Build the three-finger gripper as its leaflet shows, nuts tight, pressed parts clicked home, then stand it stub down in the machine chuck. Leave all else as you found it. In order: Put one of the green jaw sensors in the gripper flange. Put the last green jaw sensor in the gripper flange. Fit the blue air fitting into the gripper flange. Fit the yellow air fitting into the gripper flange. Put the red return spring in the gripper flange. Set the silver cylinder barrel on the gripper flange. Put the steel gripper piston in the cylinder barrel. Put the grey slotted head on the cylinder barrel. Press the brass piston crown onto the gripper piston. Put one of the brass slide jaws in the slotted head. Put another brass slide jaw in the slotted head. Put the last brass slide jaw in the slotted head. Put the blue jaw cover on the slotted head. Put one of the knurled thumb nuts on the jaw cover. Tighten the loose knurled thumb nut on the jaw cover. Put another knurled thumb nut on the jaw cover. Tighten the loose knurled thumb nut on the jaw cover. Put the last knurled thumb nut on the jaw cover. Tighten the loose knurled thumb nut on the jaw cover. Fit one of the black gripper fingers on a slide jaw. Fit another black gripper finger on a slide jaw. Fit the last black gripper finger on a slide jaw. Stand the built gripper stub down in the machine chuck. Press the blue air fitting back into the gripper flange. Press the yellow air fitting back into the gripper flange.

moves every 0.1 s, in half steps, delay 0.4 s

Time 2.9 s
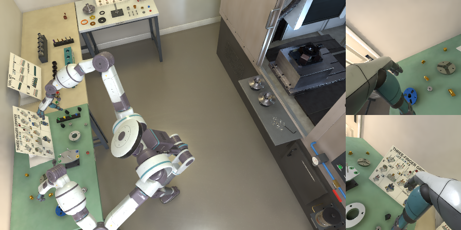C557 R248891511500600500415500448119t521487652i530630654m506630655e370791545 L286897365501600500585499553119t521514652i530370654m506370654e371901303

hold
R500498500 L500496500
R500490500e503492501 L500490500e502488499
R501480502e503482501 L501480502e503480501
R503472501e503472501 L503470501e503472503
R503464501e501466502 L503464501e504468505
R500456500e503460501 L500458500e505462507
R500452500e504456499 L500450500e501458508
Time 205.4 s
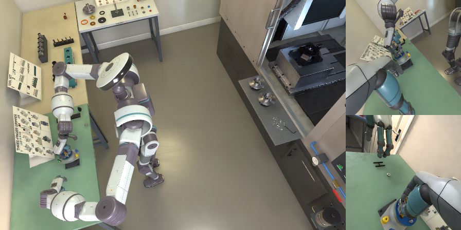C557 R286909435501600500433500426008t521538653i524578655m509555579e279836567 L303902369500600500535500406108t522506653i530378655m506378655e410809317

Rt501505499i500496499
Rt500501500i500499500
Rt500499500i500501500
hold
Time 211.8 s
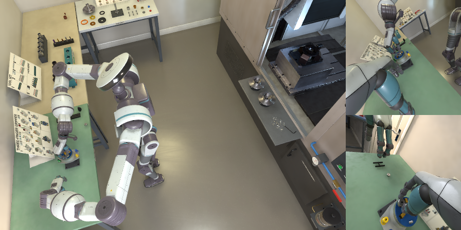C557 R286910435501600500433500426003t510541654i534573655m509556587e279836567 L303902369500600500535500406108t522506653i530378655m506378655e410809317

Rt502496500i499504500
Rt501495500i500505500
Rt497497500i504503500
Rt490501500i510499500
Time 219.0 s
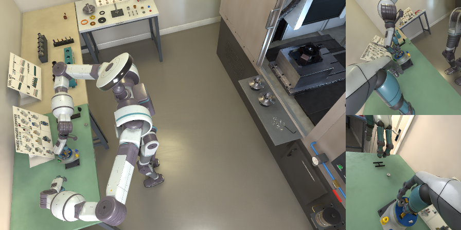C557 R286910435500600500433500426000t506545654i539570655m509556588e279836567 L303902369500600500535500406108t522506653i530378655m506378655e410809317

Rt511502499i493496497
Rt511503498i493495497
Rt512505498i494494497
Rt511506498i495494497
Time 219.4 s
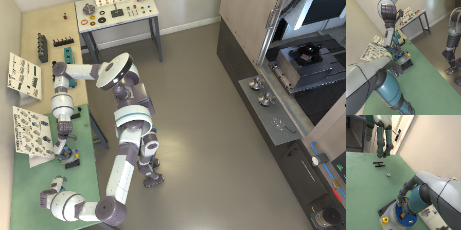C557 R286910434500600500433500426000t507544654i537571656m509556588e279836567 L303902369500600500535500406108t522506653i530378655m506378655e410809317

Ri497493498
Rt504498500i498502500
Rt502495500i500505500
Rt500495500
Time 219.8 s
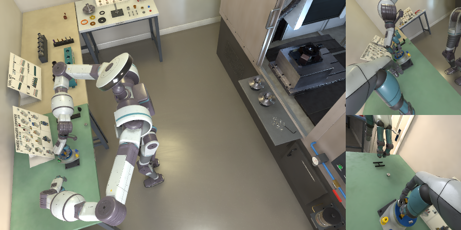C557 R285910435500600500433500426006t514539653i529575655m509556588e279836567 L303902369500600500535500406108t522506653i530378655m506378655e410809317

Rt494498500i506502500
Rt488503500i512497500
Rt484508500i515493500
Rt488510500i511491500
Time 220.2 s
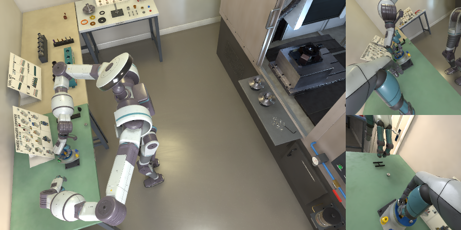C557 R286910435500600500433500426012t521535653i524578655m509556588e280836567 L303902369500600500535500406108t522506653i530378655m506378655e410809317

Rt496509500i504492500
Rt503509500i497491499
Rt507509499i494491498
Rt508505500i495493498
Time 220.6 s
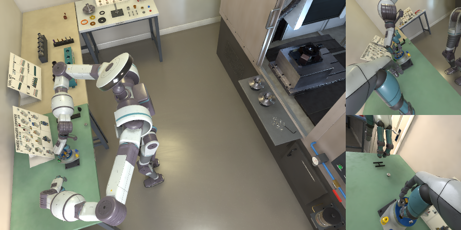C557 R286910435501600500433500426011t509535654i536577655m509556588e279836567 L303902369500600500535500406108t522506653i530378655m506378655e410809317

Ri496494498
Rt508502500i496495498
Rt509502499i494496497
Rt510502498i493496497
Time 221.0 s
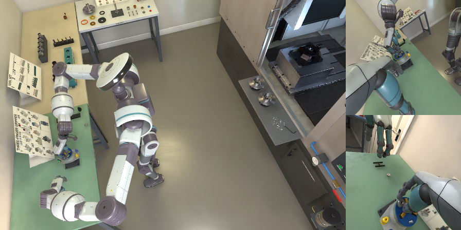C557 R286910434500600500433500426000t506545654i539570655m509556588e279836567 L303902369500600500535500406108t522506653i530378655m506378655e410809317

Rt511503498i493495497
R500500500t511504499i493494498
Rt511505499i494494498
Rt510507498
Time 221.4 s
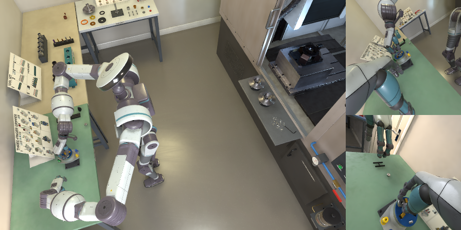C557 R286910435500600500433500426001t509543654i536572656m509556588e279836567 L303902369500600500535500406108t521506653i530378655m506378655e410809317

Rt505499500i497501500
Rt503496500i499504500
Rt501496500i500505500
Rt497497500i504503500
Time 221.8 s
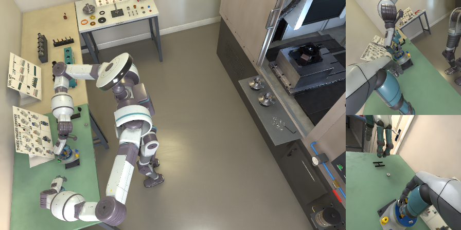C557 R285910435500600500433500426008t516537654i526575655m509556588e279836567 L303902369500600500535500406108t522506653i530378655m506378655e410809317

Rt490501500i510500500
Rt485506500i514494500
Rt485509500i513492500
Rt492509499i507492499
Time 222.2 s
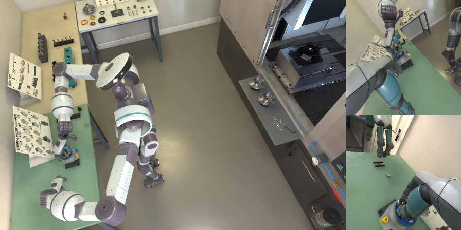C557 R286910435500600500433500426014t521533654i524579655m509556588e279836567 L303902369500600500535500406108t522506653i530378655m506378655e410809317

Rt501509499i500492498
Rt507510499i495491498
Rt508508499i495491498
Rt507504500i496494499
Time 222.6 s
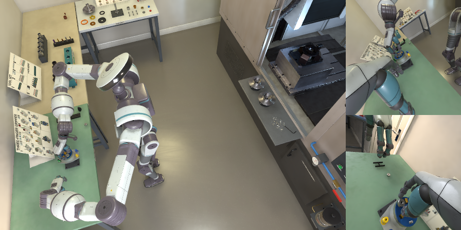C557 R286910435501600500433500426009t506537654i538575655m509556588e279836567 L303902369500600500535500406108t521506653i530378655m506378655e410809317

Rt508502500i496495498
Rt509502500i495496498
Rt510502499i494496497
Rt511502499i493496498
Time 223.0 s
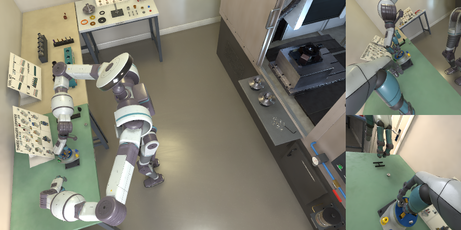C557 R286910434500600500433500426000t506545653i538569655m509556588e279836567 L303902369500600500535500406108t522506653i530378655m506378655e410809317

Rt512503499i493495498
Rt511505499i493495498
Rt511506498i495494497
Ri497493498
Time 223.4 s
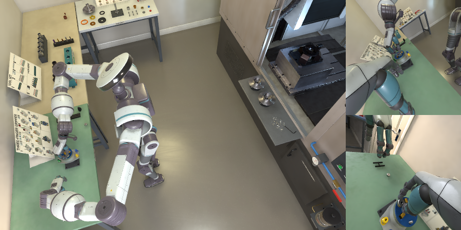C557 R285910434500600500433500426002t509542653i535572655m509556588e279836567 L303902369500600500535500406108t521506653i530378655m506378655e410809317

Rt504497500i498503500
Rt502495500i499505500
Rt500496500i502505500
Rt493499500i507502500
